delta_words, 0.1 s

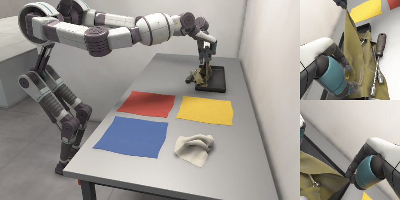R 316 394 1319, 13 99 2, 99 -13 8, 0, tips 12 56 150, 26 62 153, 9 56 79. L 352 491 1557, 0 100 -1, -27 1 96, 18, tips 22 -31 153, 23 -84 154, 9 -54 92. Base. Camera 1435, 0 44 90, 100 0 0

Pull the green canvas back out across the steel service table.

R right 0t512525489i505473485m500500500 L left 3 down 5 near 7 cw 6 close 4t500496500i500504500m500500499 B500500500
